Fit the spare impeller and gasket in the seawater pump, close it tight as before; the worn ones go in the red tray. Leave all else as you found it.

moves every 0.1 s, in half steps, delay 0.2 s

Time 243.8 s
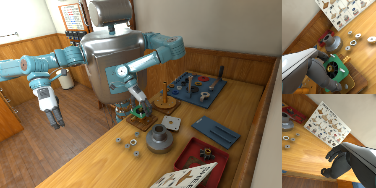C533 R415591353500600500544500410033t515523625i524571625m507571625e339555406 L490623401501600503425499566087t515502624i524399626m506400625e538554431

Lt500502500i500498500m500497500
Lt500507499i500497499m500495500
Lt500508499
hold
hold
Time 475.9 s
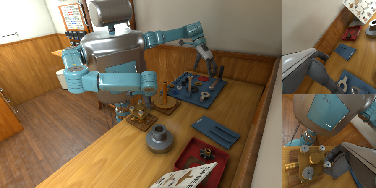C533 R500618402500600500511500599014t510529624i524557625m504561625e432561378 L577589431500600500456500590096t515512623i524394624m506394625e582554523

R504498499500516500500
Rt515530487
hold
R504500499499508498500
R504500499499530498500
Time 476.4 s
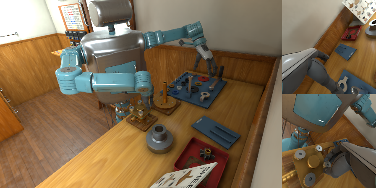C533 R500618402500600500527500596014t510530623i524557625m504561625e428560377 L577589431500600500456500590096t515512623i524394624m506394625e582554523

R504498499500550500500
R502498499500540500500t516531488i496483493
Rt509529488i496485493m501483491
Rt494520492i497487495m501483493
Rt493512495i498487495m501485493
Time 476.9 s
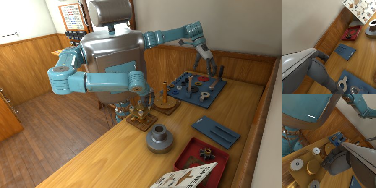C533 R500618404500600500550500587000t527548618i522552624m504558624e422559375 L577589431500600500456500590096t515512623i524394624m506394625e582554523

Rt495511496m501486494
Rt494503499i499494497m501492496
Rt491488504i499506500m500504499
Rt490477506i501514500m500512500
Rt490475506i501514500m500512500
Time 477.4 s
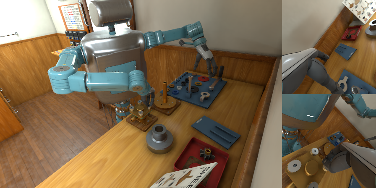C533 R501618404500600501550500586000t528548618i524554625m506558625e422559375 L577589431500600500456500590096t515512623i524394624m506394625e582554523

Rt487472506i500511500m500509501
Rt485472505
Rt483470504m500501500
Rt481467504
Rt479465503
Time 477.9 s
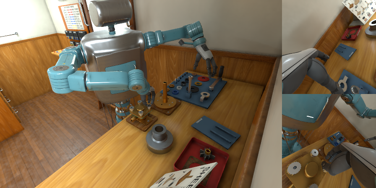C533 R500617405500600501551499586017t525539620i524570625m506571625e422558375 L577589431500600500456500590096t515512623i524394624m506394625e582554523

Rt477464502
Rt475463500
Rt476470498
Rt503506500
Rt513519502
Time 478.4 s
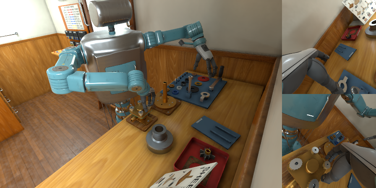C533 R501618402500600500551500586053t501503622i524570625m506570625e421558374 L577589430500600500456500590096t515512623i524394624m506394625e582554523

Rt513520502
Rt507512500
R499502498t503505500
hold
hold
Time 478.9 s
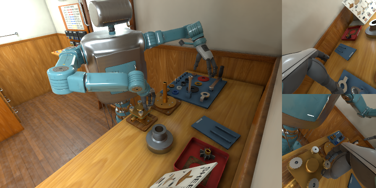C533 R501618402500600500551500586032t514523624i524570625m506570625e421558375 L577589431500600500456500590096t515512623i524394624m506394625e582554523

hold
R500500500500494500500
R500496500500484500500
R500492500500454500500
R500490500500424500500
R500498500500410500500
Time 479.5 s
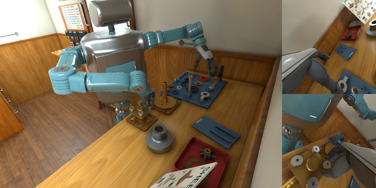C533 R500617402500600500542500591032t515523624i524570625m506570625e423559375 L577589431500600500456500590096t515512623i524394624m506394625e582554523

R500504500500408500500t500503500i500498500m500498500
R500508500500420500500t500505500i500496500m500495500
R500506500498440501500
R500504500498466501500t500505500i500496500m500495500
R500502500498494501500t500502500i500496500m500495500
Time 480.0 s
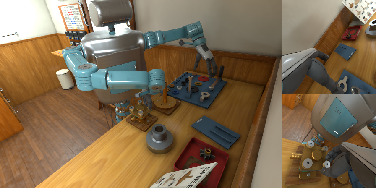C533 R500617402501600500464500593025t515527624i524567625m506567625e444562385 L577589431500600500456500590096t515512623i524394624m506394625e582554523

R500502500498532501500t500499500i500496500m500495500
R500502500500564500500i500496500m500498500
R500500500500578500500i500496501m500501500
R499500498500576500500i500496501
R501500497502550499500t501508498i499498499m500495498
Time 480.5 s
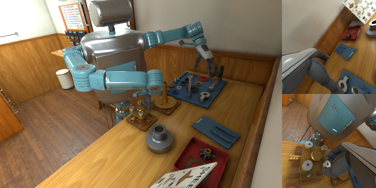C533 R500618402500600499496501600021t515527625i524562626m506564626e436562380 L577589431500600500456500590096t515512623i524394624m506394625e582554523

Rt502520494i498493496m499489496
R502500499t503530489i498488494m499484493
Rt503530488i498486494m499483493
R502498499499506498500t503530488
R502498499498534501500
